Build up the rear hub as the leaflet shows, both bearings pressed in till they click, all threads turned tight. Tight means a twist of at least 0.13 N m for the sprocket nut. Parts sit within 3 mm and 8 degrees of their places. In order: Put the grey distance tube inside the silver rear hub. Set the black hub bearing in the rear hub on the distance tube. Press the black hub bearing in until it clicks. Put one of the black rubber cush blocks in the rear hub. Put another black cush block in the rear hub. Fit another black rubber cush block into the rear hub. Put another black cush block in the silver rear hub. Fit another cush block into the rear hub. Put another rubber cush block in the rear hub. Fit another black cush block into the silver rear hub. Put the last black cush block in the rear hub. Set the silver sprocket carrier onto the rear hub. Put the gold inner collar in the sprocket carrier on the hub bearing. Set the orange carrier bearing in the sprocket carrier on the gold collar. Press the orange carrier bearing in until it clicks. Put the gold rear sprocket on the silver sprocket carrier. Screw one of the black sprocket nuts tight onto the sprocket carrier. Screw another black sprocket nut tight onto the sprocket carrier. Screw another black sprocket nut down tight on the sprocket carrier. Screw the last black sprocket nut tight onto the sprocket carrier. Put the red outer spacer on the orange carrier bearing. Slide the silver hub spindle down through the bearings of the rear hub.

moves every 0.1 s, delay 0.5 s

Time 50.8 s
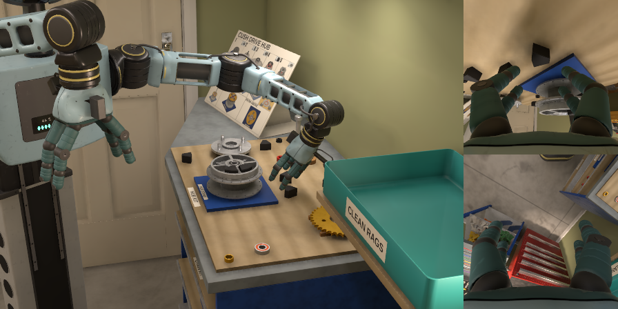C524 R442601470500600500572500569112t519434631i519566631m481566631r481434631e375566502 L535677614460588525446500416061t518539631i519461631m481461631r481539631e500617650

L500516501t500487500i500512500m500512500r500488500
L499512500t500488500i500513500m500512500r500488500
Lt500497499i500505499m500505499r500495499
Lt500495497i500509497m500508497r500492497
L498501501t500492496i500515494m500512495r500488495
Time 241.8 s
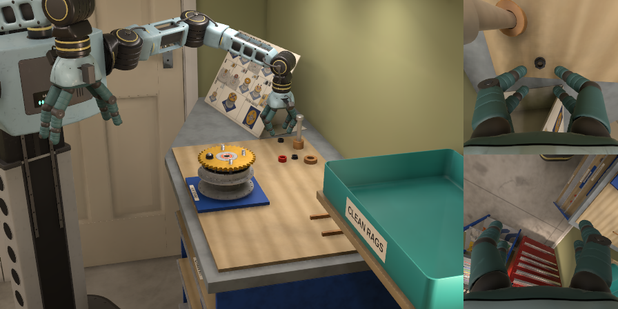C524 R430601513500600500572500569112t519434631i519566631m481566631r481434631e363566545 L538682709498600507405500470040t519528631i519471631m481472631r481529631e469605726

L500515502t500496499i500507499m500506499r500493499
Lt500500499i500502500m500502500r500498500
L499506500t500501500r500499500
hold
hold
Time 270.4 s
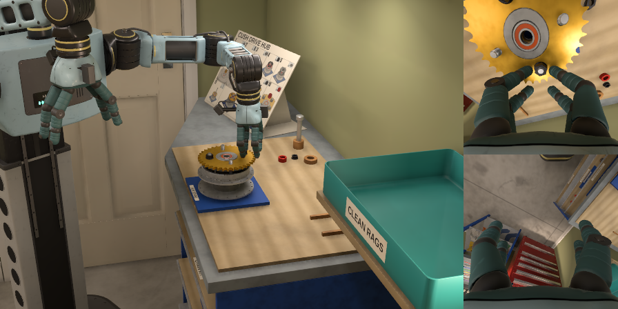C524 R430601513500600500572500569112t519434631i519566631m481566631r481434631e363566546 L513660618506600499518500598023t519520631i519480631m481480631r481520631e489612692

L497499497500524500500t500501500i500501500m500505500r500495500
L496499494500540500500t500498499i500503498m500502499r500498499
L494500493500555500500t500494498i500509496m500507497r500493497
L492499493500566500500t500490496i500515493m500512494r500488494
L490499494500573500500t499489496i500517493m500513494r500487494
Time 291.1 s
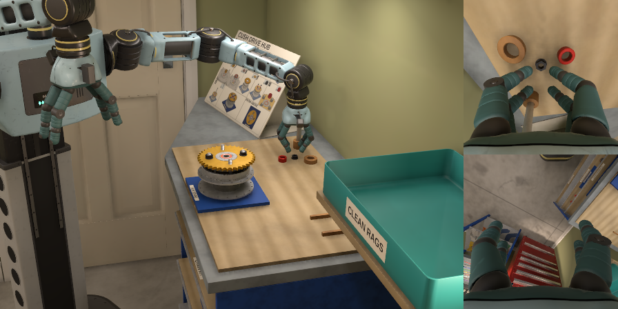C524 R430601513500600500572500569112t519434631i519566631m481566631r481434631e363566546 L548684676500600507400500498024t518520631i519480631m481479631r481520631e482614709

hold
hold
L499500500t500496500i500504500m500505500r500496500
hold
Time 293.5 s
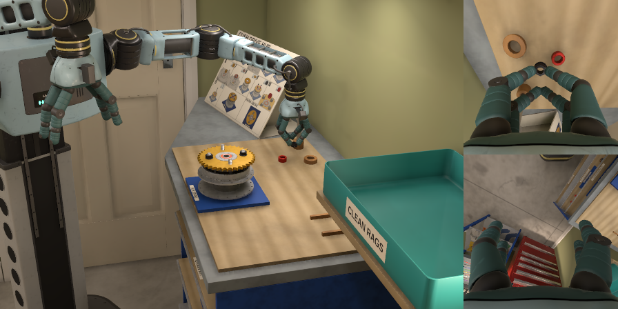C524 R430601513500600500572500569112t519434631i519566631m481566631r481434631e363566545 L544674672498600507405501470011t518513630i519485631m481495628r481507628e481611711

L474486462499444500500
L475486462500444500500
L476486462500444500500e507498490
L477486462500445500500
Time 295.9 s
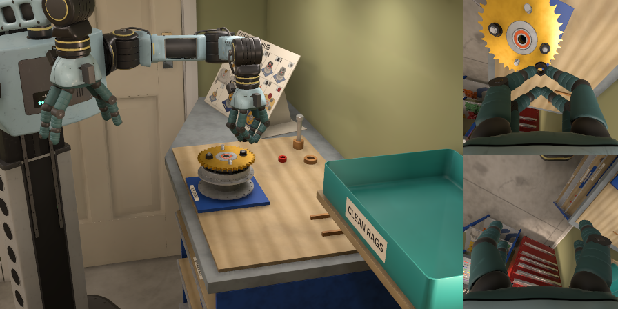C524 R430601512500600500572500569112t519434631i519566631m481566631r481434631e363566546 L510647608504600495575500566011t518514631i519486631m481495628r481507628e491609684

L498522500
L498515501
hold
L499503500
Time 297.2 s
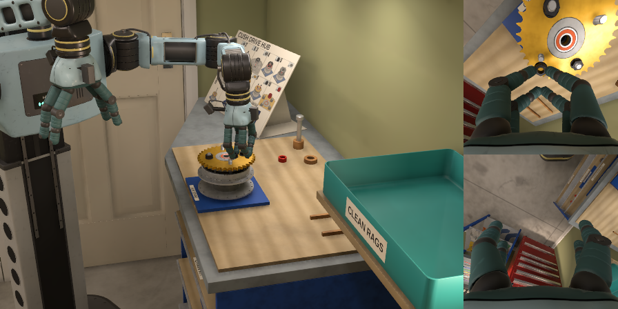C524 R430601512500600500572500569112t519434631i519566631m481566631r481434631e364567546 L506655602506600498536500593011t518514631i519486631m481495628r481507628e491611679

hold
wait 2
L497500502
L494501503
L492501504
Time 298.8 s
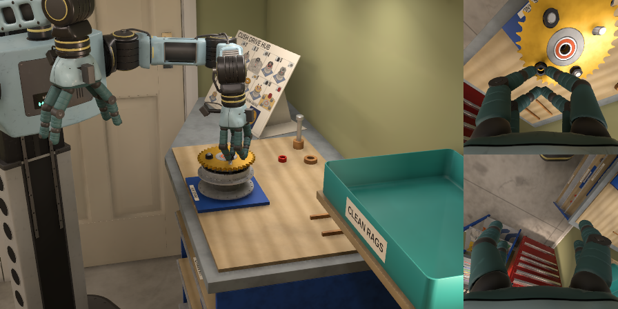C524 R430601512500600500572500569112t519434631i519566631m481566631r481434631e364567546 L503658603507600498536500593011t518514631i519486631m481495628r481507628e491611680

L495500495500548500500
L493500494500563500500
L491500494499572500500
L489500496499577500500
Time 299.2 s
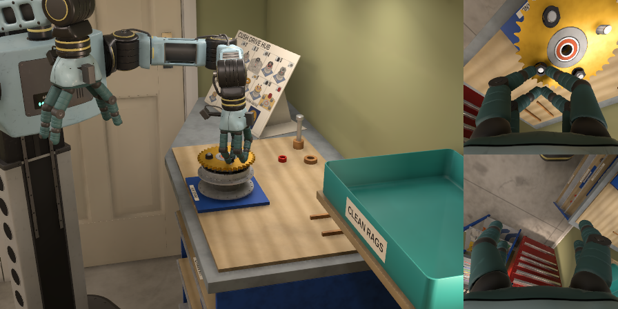C524 R430601512500600500572500569112t519434631i519566631m481566631r481434631e364567546 L503659603506600498541500591011t518514631i519486631m481495628r481507628e491612680

L489500498499579500500
L488500500500580500500e500498499
L489500502500580500500
L490500505499580500500
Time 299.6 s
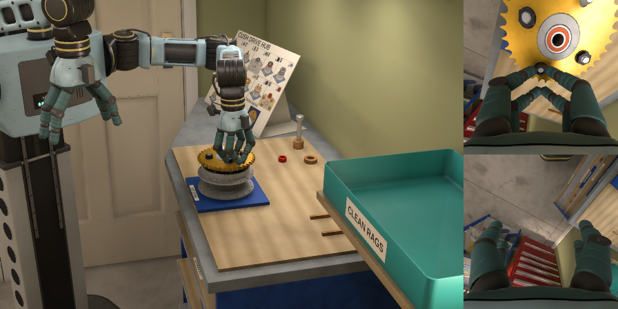C524 R430602512500600500572500569112t519434631i519566631m481566631r481434631e364567546 L501659601504600495585500553011t518514631i519486631m481495628r481507628e491612680

L491500507499580500500
L492500508499580500500
L494500509500580500500
L496500510500580500500
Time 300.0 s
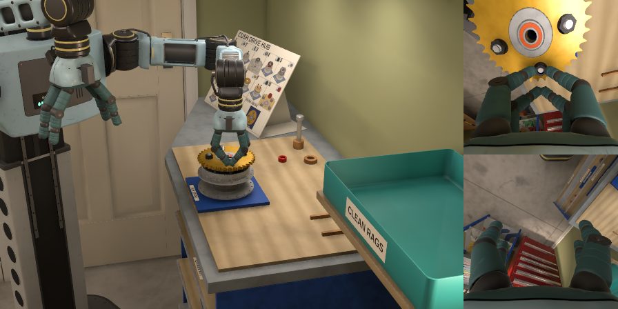C524 R430601512500600500572500569112t519434631i519566631m481566631r481434631e363566546 L498659600498600494596500472011t518514631i519486631m481495628r481507628e491612680

L498500511500580500500
L501500511499580500500
L503500510499581500500e500497502
L505500509500581500500e500497501
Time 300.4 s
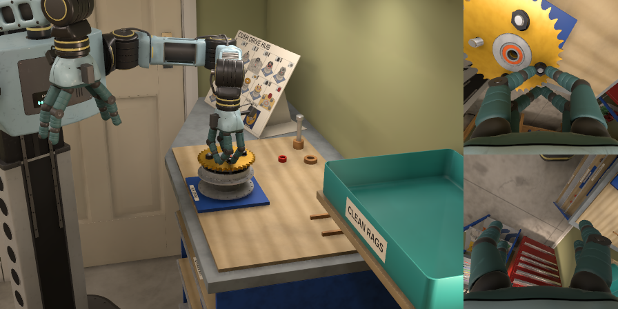C524 R430601513500600500572500569112t519434631i519566631m481566631r481434631e363566546 L495659603494600497542500409011t518513631i519486631m481495628r481507628e491612680

L507500508500580500500e500497500
L508500506500580500500e500498500
L509500504500580500500e500499500
L510500501500580500500e500499499
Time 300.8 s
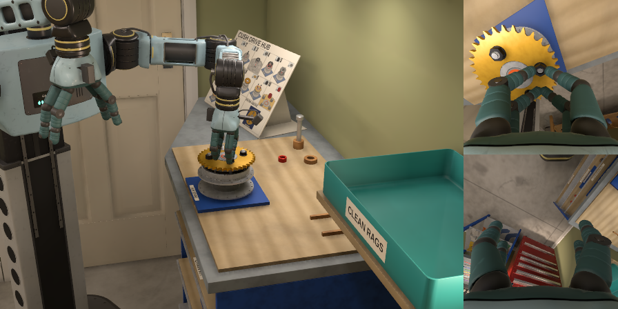C524 R430601513500600500572500569112t519434631i519566631m481566631r481434631e364566546 L495659606493600502459500409011t518513631i519485631m481495628r481507628e491613681

L510500499500580500500e500499499
Re503503501 L510500496500581500500e500498498
L509500494500580499500e500499499
L507500493500574499500e501497498
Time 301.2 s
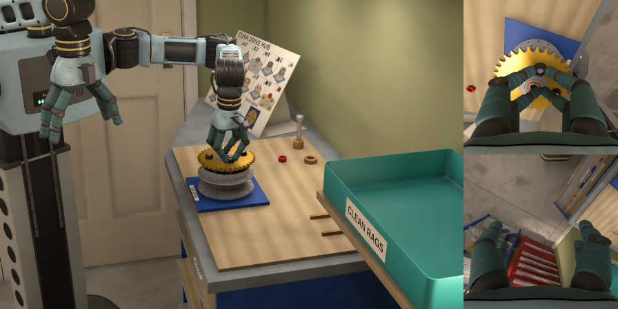C524 R430601513500600500572500569112t519434631i519566631m481566631r481434631e363566545 L498659609497600506404499471011t518513631i519485631m481495628r481507628e491612681

Re503503501 L505500493500564499500e500499498
L502500495500545500500
hold
hold
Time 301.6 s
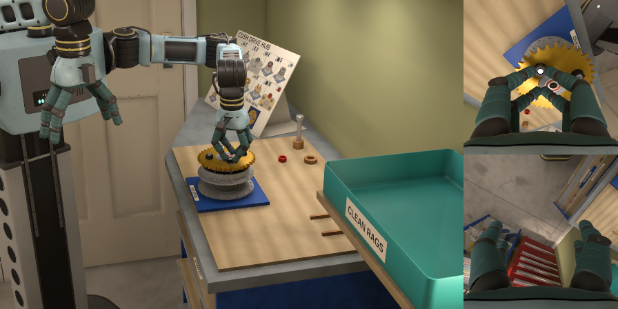C524 R430602513500600500572500569112t519434631i519566631m481566631r481434631e363566545 L501660609503600506416499554011t518513631i519486631m481495628r481507628e491611681

hold
hold
L498500500
L498500500500499499500t500492497i500513495m500507497r500493497
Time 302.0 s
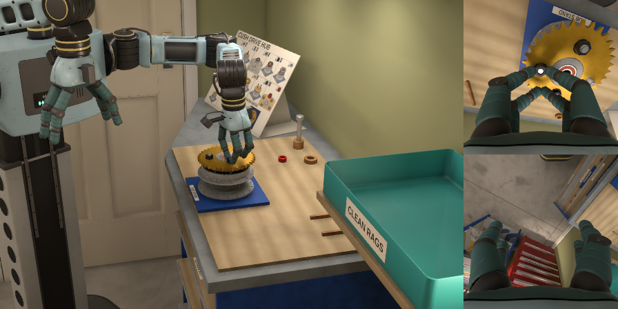C524 R430601512500600500572500569112t519434631i519566631m481566631r481434631e363566546 L503660607506600503459499591011t518513631i519486631m481495628r481507628e491611681

L498500501500493499500t500497499i500505498m500502499r500498499
L497500502500484500500t500501500i500499500m500499500r500501500
L496500503500468500500t500503500i500497500m500497500r500503500
L494500505500452500500t500505500i500495500m500495500r500505500
L493500506500438500500t500506500i500494500m500490501r500509501
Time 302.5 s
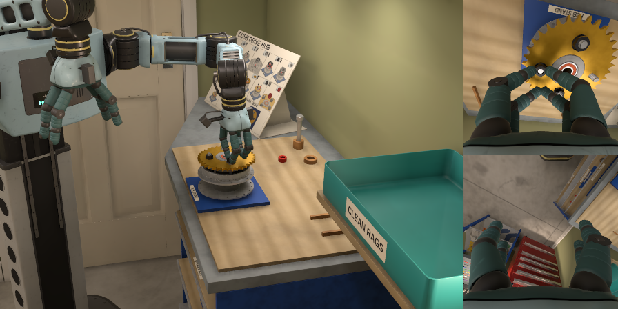C524 R430601512500600500572500569112t519434631i519566631m481566631r481434631e363566546 L503660607506600503460499592011t518514631i519486631m481495628r481507629e491611681

L491499506500429500500i500497500m500489502r500509502
L490499505500425500500t500502500m500491502r500507502
L489499503500423500500r500505501
L488500501501422500500m500497501e500501499
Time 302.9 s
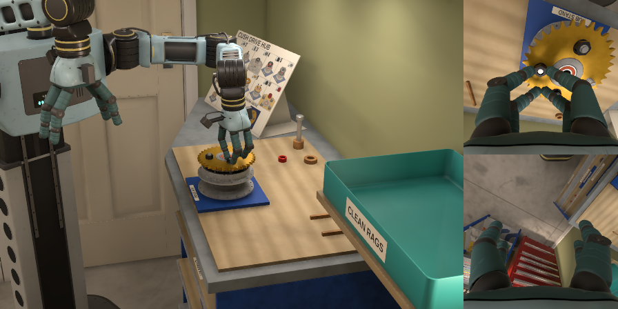C524 R430601512500600500572500569112t519434631i519566631m481566631r481434631e363566546 L503660607505600504443500582016t518516631i519483631m481493629r481509629e491611681

L488500498501422500500e500500499
L489499495500422500500e500500499
L490499494500422500500m500499500e500501499
L491499492500422500500e500502498
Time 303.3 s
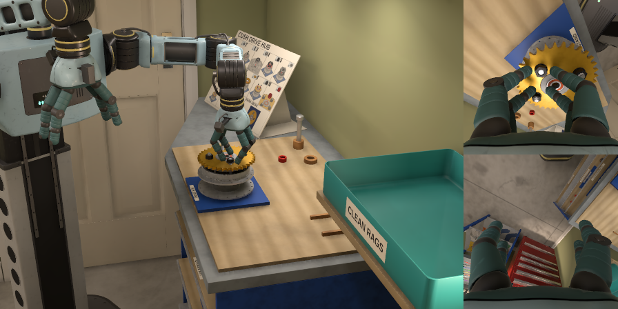C524 R430601512500600500572500569112t519434631i519566631m481566631r481434631e363566546 L500660609501600506402500522025t518521631i519479631m481483630r481517630e491612681

L493499491500421500500e500502498
L495499489500421500500e500501497
L497499489500421500500e500501497
L500500489500422500500e500501497
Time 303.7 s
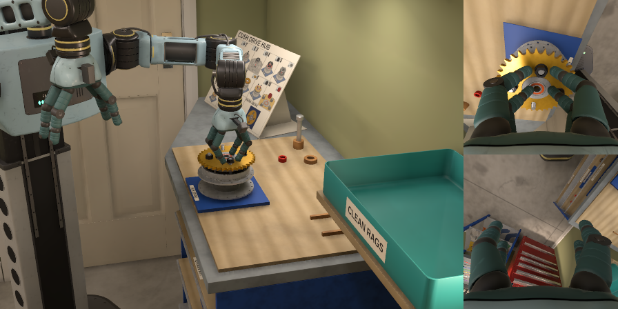C524 R430601512500600500572500569112t519434631i519566631m481566631r481434631e363566546 L497660608496600505418499442025t518521631i519479631m481481631r481520631e491612681

Re504504501 L502500490500422500500e500500496
L505499491500422500500
L507499492500422500500
L508499494500422500500
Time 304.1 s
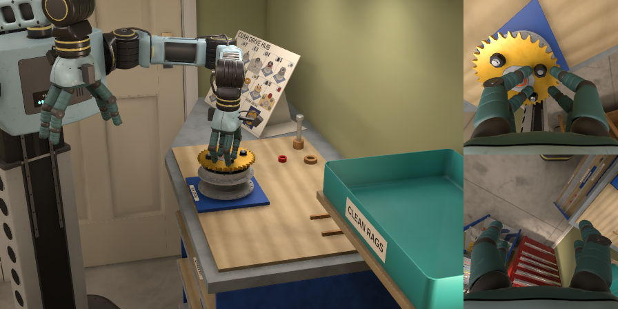C524 R430601512500600500572500569112t519434631i519566631m481566631r481434631e363565545 L495660605493600500489499401025t518521631i519479631m481480631r481520631e491612681

L509499495500422500500
L510499498500421500500
L510499500500421500500
L510500503500421500500
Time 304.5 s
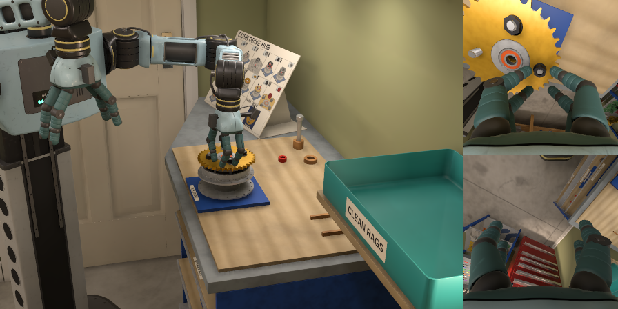C524 R430602512500600500572500569112t519434631i519566631m481566631r481434631e363566546 L496660602495600495566500425025t518521631i519479631m481480631r481520631e491612680

L509500505500423500500e500499500
L508500506500428500500e500499500
L506499507500438500500e500499500
L503499505500457499500e500500500
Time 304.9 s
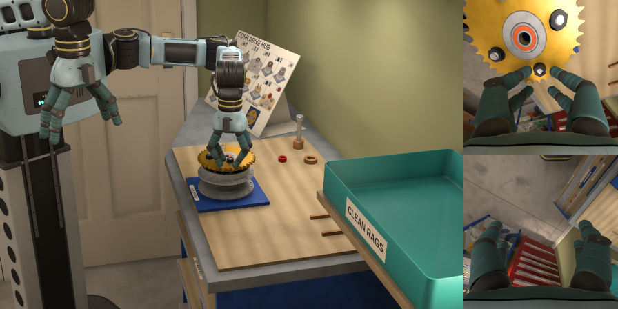C524 R430601512500600500572500569112t519434631i519566631m481566631r481434631e363566546 L499660600500600494600500499025t518521631i519479631m481480631r481520631e491613680

L501499503500475499500e500500500
hold
L499499501500496500500
hold
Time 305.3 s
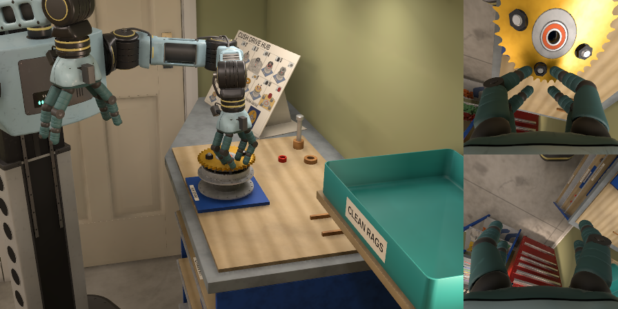C524 R430601512500600500572500569112t519434631i519566631m481566631r481434631e363566546 L503660601505600496570500572025t518521631i519479631m481480631r481520631e491613680

hold
L499499500500502500500t501495500i500504500m500505500r500496500
L498499500500505500500
L497499498500513500500t500495500i500504500m500505500
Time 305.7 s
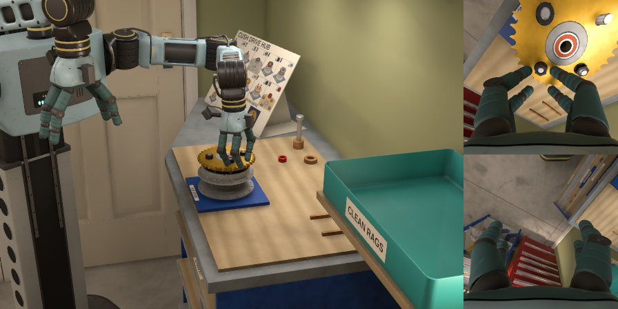C524 R430601512500600500572500569112t519434631i519566631m481566631r481434631e363566546 L503660602507600497546499589025t518521631i519479631m481480631r481520631e491612680

L496499497500524500500t500495500i500504500m500505500r500496500
L495500496500540500500t500495500i500504500m500505500r500496500
L493500495500553500500t500501500i500504500m500505500
L491500495499564500500t500501500i500499500r500496501
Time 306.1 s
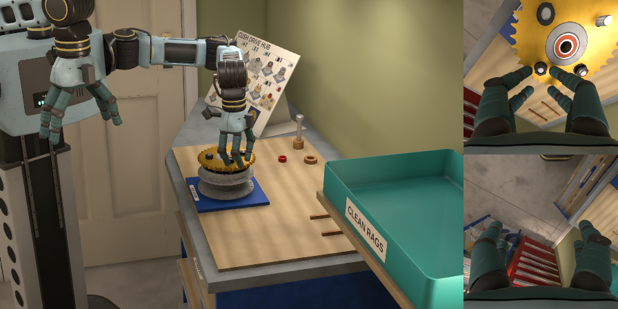C524 R430601512500600500572500569112t519434631i519566631m481566631r481434631e363566546 L504660602506600497547499588019t519518631i519482631m481483631r481518631e491612680

L489500496499571500500t500496499i500503499m500502499r500498500
L488500498500575500500t500491497i500509496m500507496r500493497
L487499500500576500500t500487496i500517494m500513494r500488494e500499500
L488499503500577500500t500488495i500519492m500513493r500487493e500498500
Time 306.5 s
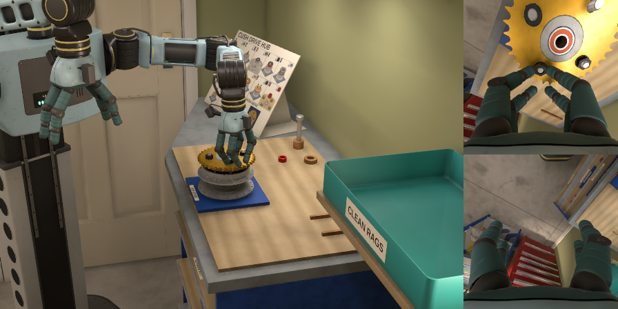C524 R430601513500600500572500569112t519434631i519566631m481566631r481434631e363566546 L502660601505600495574500567014t519515632i519484631m481488631r481513631e491613680

L488499504499577500500m500510496e500498501
L489499507500577500500m500509496r500491496e500499501
L491499509500577500500e500499501
L493499510500577500500
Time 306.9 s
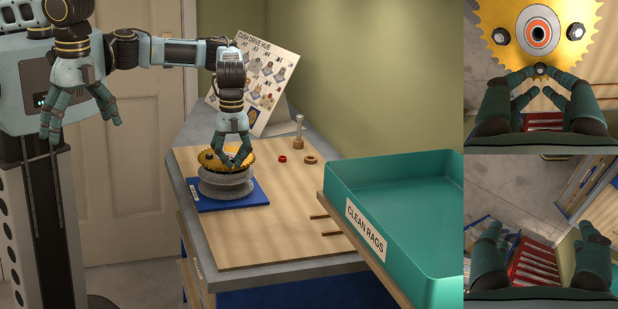C524 R430602512500600500572500569112t519434631i519566631m481566631r481434631e363566546 L499660600500600493600500496012t519513631i519484631m481494628r481508629e491613680

L495499511500577500500
L498499512500577500500
L500499512499578500500
L503499512500578500500
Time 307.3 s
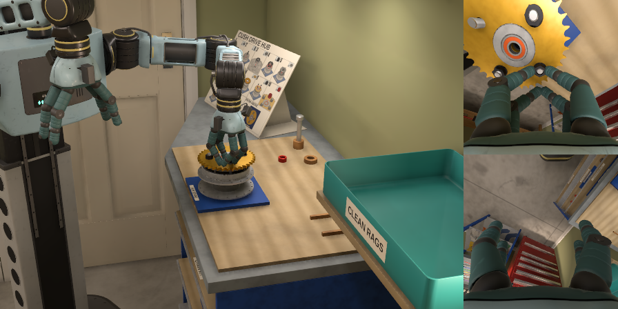C524 R430602512500600500572500569112t519434631i519566631m481566631r481434631e363566546 L496660602495600495565500424012t519513631i519485631m481495628r481507629e491612680

L504499511500577500500
L507499510500577500500
L508499508500577500500
L510499506500577500500e500497500
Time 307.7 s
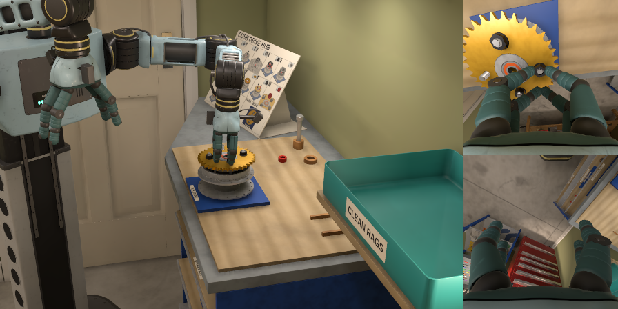C524 R430601512500600500572500569112t519434631i519566631m481566631r481434631e363566546 L495660605493600501488500401011t519513631i519485631m481496628r481507629e491612681

L511499504500577500500e500496500
Re503503500 L511499501500577500500e500495498
L511499499499577500500
L511499496499577500500
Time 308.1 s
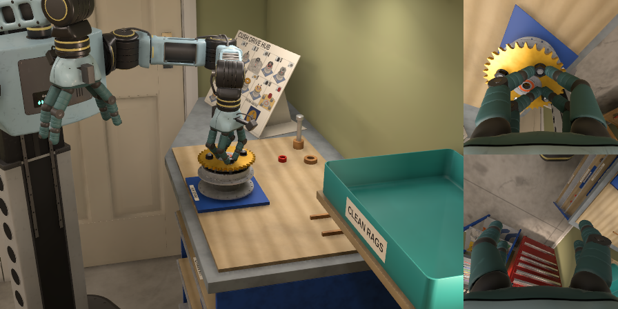C524 R430601512500600500572500569112t519434631i519566631m481566631r481434631e363566546 L496660608495600506419500442011t519513631i519485631m481496628r481507629e491612681

L510499494500576500500
L508499493500571499500
L506499493500562499500
L503499494499543499500
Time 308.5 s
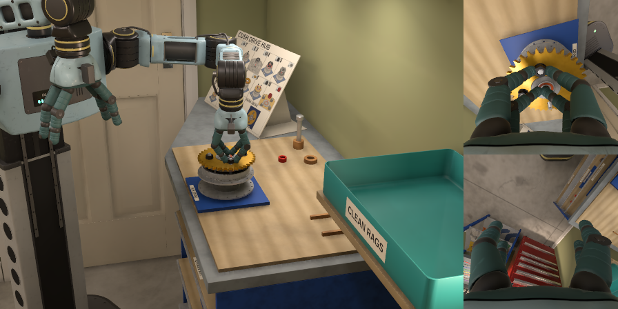C524 R430602513500600500572500569112t519434631i519566631m481566631r481434631e363566545 L500660609501600507402499520011t519513631i519486631m481496628r481507629e491611681

hold
L500499498500510500500
L500499499
L500499499500501500500
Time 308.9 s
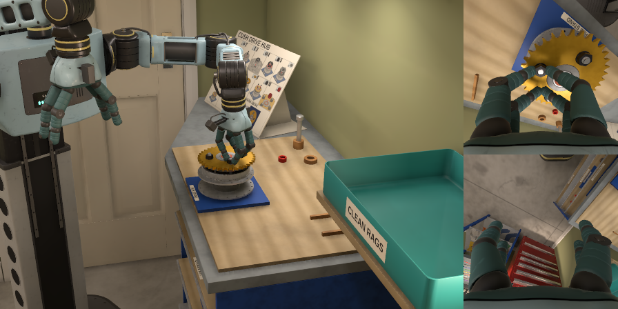C524 R430601512500600500572500569112t519434631i519566631m481566631r481434631e363566546 L503660607505600505444499583011t519514631i519486631m481496628r481507629e491611681

hold
hold
L499499501500493500500t500491497i500512495m500506497r500493497
L498498502500484500500t500497499i500504499m500502499r500498499
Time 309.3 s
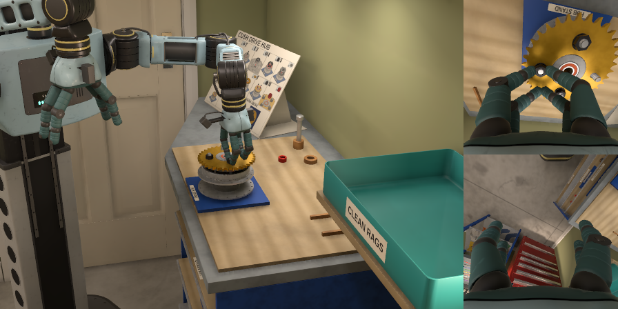C524 R430601513500600500572500569112t519434631i519566631m481566631r481434631e363566546 L503660606506600503463499593011t519514631i519486631m481496628r481507629e491611681

L497498504500467500500t500501500i500499500m500499500r500501500
L495499505500451500500t500503500i500497500m500497500r500503500
L493499506500438499500t500504500i500495500m500495500r500505500
L491499506500430499500t500505499i500493500m500489501r500508501e500499501
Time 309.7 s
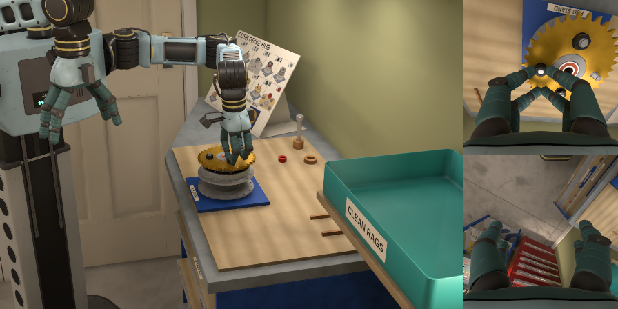C524 R430601513500600500572500569112t519434631i519566631m481566631r481434631e363566546 L503660607506600503462499593011t519514631i519486631m481495628r481507629e491611681

L489499505500426500500t500504499i500496500m500489502r500508502
L488499504500423500500t500502500i500499500m500491502r500507502
L488499501500422500500t500499500m500494501r500505501
L488499499500422500500m500497501
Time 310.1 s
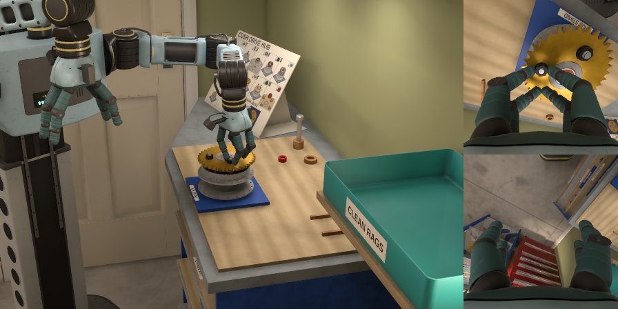C524 R430602512500600500572500569112t519434631i519566631m481566631r481434631e363566546 L503660608504600506427499568019t519518632i519483631m481493628r481510629e491612681

L488500496500422500500m500498501
L488500494500423500500
L490499492500423500500
L492499491500422500500e500500498
